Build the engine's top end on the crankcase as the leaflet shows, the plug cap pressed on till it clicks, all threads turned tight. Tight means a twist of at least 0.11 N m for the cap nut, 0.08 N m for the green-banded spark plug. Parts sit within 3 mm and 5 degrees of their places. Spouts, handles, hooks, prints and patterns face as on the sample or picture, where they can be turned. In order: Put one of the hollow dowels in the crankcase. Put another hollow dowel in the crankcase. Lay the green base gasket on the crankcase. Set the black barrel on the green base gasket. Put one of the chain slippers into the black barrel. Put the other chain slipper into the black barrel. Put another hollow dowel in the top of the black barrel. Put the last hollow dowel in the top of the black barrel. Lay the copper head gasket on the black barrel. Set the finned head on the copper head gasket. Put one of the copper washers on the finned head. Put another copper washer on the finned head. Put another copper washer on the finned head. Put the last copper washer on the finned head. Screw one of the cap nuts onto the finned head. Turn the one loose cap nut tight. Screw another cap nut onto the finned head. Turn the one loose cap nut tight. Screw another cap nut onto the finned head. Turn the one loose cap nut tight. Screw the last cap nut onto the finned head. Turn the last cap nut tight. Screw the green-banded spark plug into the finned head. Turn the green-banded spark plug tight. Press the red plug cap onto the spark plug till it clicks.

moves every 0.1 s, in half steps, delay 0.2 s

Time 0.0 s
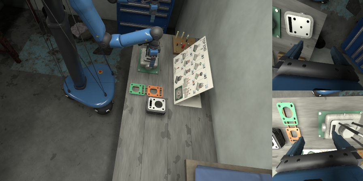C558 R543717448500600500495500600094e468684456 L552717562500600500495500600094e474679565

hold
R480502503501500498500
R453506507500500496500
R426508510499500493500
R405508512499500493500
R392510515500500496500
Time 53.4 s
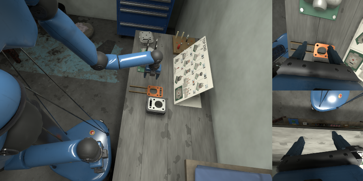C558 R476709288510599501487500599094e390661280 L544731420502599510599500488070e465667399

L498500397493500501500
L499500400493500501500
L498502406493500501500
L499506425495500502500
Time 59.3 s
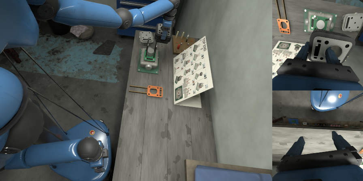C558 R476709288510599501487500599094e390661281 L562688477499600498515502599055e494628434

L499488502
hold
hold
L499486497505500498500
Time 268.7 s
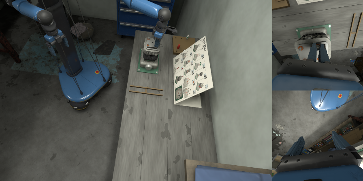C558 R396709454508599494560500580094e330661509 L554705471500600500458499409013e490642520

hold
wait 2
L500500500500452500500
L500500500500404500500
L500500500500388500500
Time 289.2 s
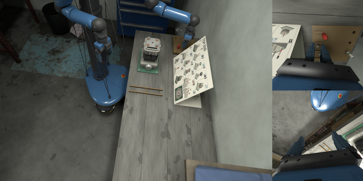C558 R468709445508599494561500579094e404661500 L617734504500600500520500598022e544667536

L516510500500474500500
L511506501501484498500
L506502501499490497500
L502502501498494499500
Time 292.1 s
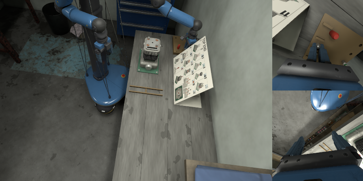C558 R468709445508599494561500579094e404661500 L623742504500600500477500597013e553662534

L476446510500440500500
L476446510500440500500
L476446510499440502500
L476448510499440502500
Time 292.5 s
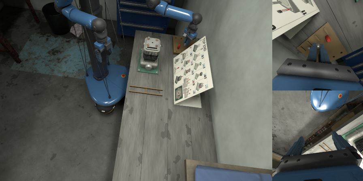C558 R468709445508599494561500579094e404661500 L619730506501600500438500578013e545666537

L476448510500440500500
L476448510500442500500
L477448508499444502500
L483458507501454503500
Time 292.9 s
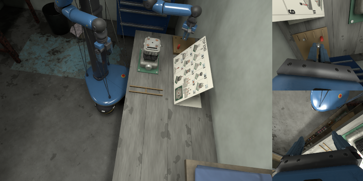C558 R468709445508599494561500579094e404661500 L613718508501600500410501543013e540669539

L488470505502466501500
L495484502500482500500
hold
hold
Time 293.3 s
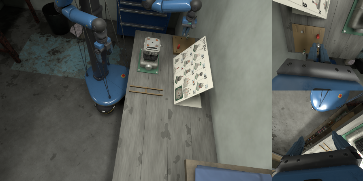C558 R468709445508599494561500579094e404661500 L610710510500600500401500513013e538670540

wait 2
B498499499
B490497495
B479494490
B469490486
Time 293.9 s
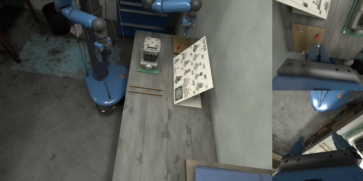C558 R468709445508599494561500579094e403661501 L610710510500600500401500513013e538670540

B459487482
B451485477
B445484474
B442483473
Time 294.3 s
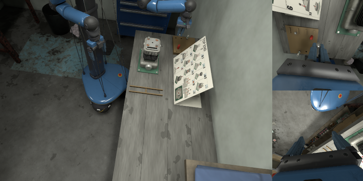C558 R454710449507600494564500577094e390661507 L598710508499600500401499517013e527670541

B440482472
B439482471
B441483472
B445484474
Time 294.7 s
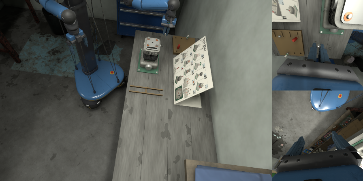C558 R422709460507599493571500571094e364661523 L570710507500600500403500525013e503670546

B450485476
B456487479
B465489483
B475492488
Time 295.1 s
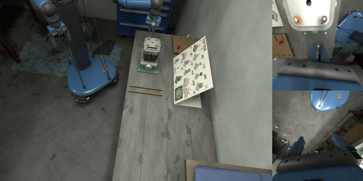C558 R392709473507599492576500565094e341660541 L544709508500600500405500533013e481670552

B486495493
hold
hold
hold
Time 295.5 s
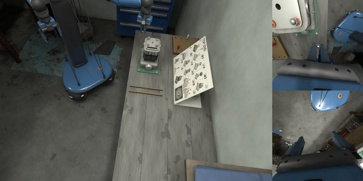C558 R378709481507599492579500562094e330660550 L531709509500600500407501536013e470670555

hold
hold
hold
L491480479499500497500 B500500500
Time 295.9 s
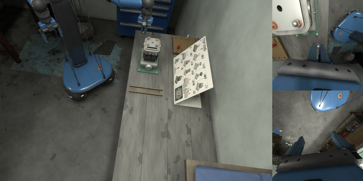C558 R380710480506600492579500562094e330661550 L533710508500600500407500536013e470670555

L489464453497500496500
L495454429497500496500
L504452416497500496500
L519460410
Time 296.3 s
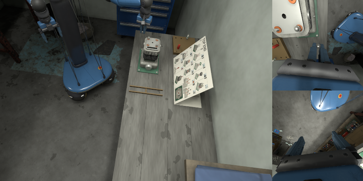C558 R379709480506599492579500562094e330661550 L531706504502600499407502536013e471669553

L528474415502500501500
L529490434
L527504453501500503500
L521512470
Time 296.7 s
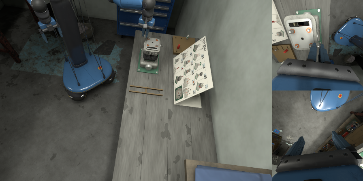C558 R379709480506599492579500562094e330661550 L534698484503600499407503536013e479661539

L514510483499502502500
L507508490499502502500
L503504495
hold
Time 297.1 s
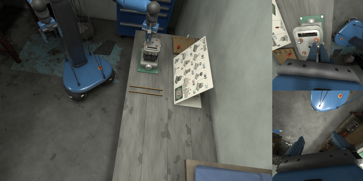C558 R379709480506599492579500562094e330661550 L539699477501600500407501537013e484655533

hold
L500500500
hold
L501500498
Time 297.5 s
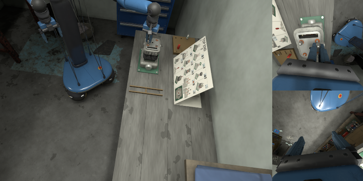C558 R379709480506599492579500562094e330661550 L539700476500600500407500537013e484655533

L504510497
L505520496502500501500
L503522499
L501518498
hold
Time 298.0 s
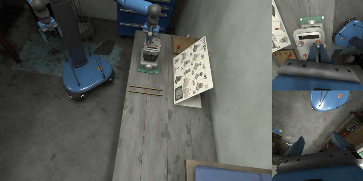C558 R379709480506599492579500562094e330661550 L540702475500600500407500537013e485654532

hold
hold
L503506499500544500500
L506506497500590500500
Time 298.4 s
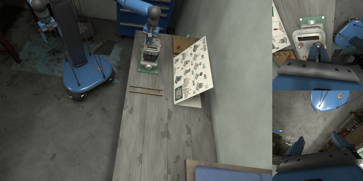C558 R379709480506599492579500562094e330660550 L540704475500600500407500537013e485654532

L507506495500606500500
L506506494500608500500
L504506493500610500500
L502504492500610500500
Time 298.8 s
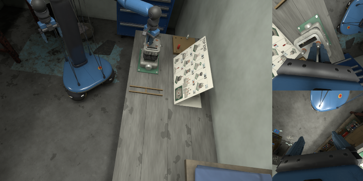C558 R379709480506599492579500562094e330660550 L541704474500600500439500579013e486653531

L500504491500608500500
L500504491500610500500
L498504492500610500500
L497504494500608500500
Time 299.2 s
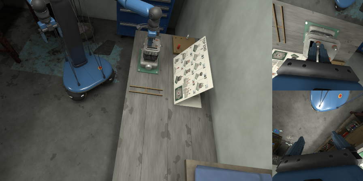C558 R379709480506599492579500562094e330661550 L541704473500600500516500599013e486652530

L495504493500608500500
L494504494500610500500
L493504496500610500500
L492504498500608500500
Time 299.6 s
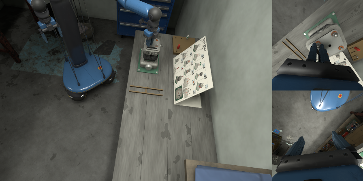C558 R379709480506599492579500562094e330661550 L540704471500600500583500555013e486652529

L491504500500608500500
L493504501500610500500
L492504502500610500500
L493504505500608500500
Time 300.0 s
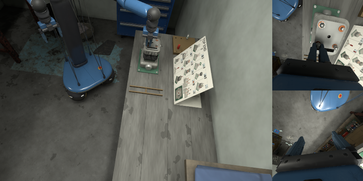C558 R379709480506599492579500562094e330661550 L539704471500600500597500477013e485652530

L494504506500608500500
L496504507500610500500
L496504507500610500500
L498504508500610500500
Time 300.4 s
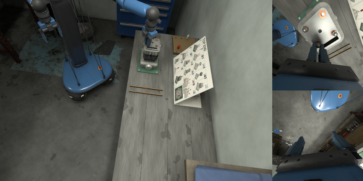C558 R379709480506599492579500562094e330661550 L537704472500600500549500413013e484654531

L501504507502610501500
L502504508502602501510
L502502505500564500509
hold
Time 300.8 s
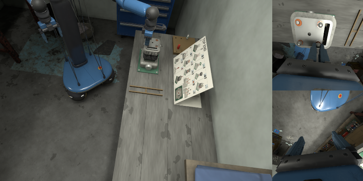C558 R379709480506599492579500562094e330661550 L537704474500600500470500405013e483655532

hold
hold
hold
hold
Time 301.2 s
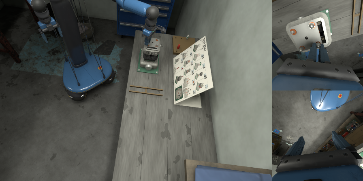C558 R379709480506599492579500562094e330661550 L537704474500600500444500417013e483655532

hold
hold
hold
L501498498500452500500
L505498496500404500500
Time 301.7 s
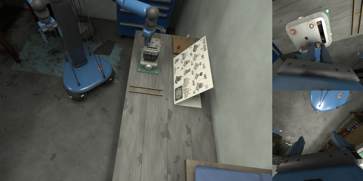C558 R379709480506599492579500562094e330661550 L537705474500600500444500417022e483655532

L506498497500388500500
L506498497500386500500
L506498497500386500500
L506500497500386500500
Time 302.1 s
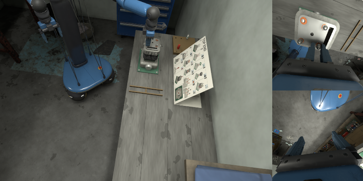C558 R379709480506599492579500562094e330661550 L538704474500600500509500400022e484654532

L503500499500386500500
L500498500500386500500
L500498500500384500500
L500498500500384500500
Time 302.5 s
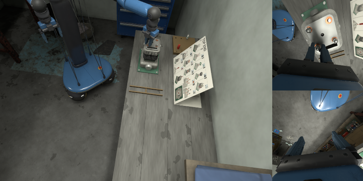C558 R379709480506599492579500562094e330661550 L539704473500600500582500443022e485653531

L500500500500386500500
L500500500500386500500
L500500500500386500500
L500500500500386500500
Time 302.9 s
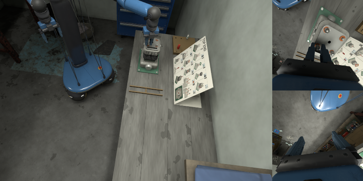C558 R379709480506599492579500562094e330661550 L539704473500600500596500526022e485653531

L500500500500384500500
L500498500500384500500
L500498500500386500500
L500500500500386500500
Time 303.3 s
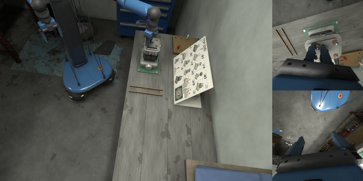C558 R379709480506599492579500562094e330661550 L539704473500600500541500591022e485654531

L500500500500386500500
L500498500500386500500
L500498500500386500500
L500500500500386500500
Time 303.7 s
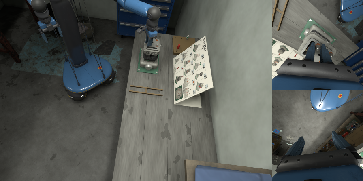C558 R379709480506599492579500562094e330661550 L539704473500600500457500590022e485653531

L497500501500386500500
L499500502500394500478
L500500500500434500500
L500500500500476500500
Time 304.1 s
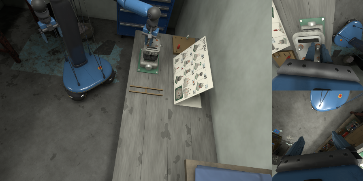C558 R379709480506599492579500562094e330661550 L539704473500600500404500526022e485653531

hold
hold
hold
L500498500500508500500
